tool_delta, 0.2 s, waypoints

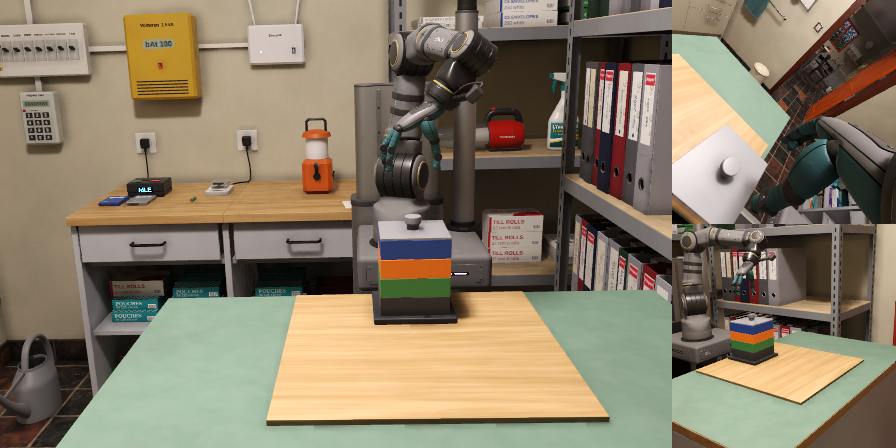R 130 196 1170, 0 100 0, -100 0 3, 70, tips 13 -2 104, 17 81 106, 4 81 105. Base. Camera 467, -1 25 97, 100 3 0

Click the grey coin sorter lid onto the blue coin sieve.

done
